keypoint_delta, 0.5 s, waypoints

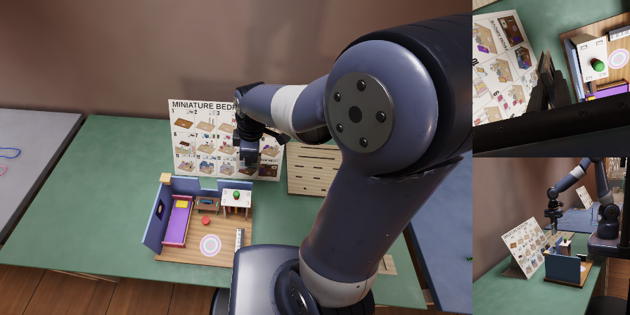R 38 547 373, 1 100 0, -10 0 -100, 11. Base. Head 5 55. Camera 787, 0 82 57, 100 0 0

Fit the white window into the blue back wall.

R386490469497499489499499511 B500500500
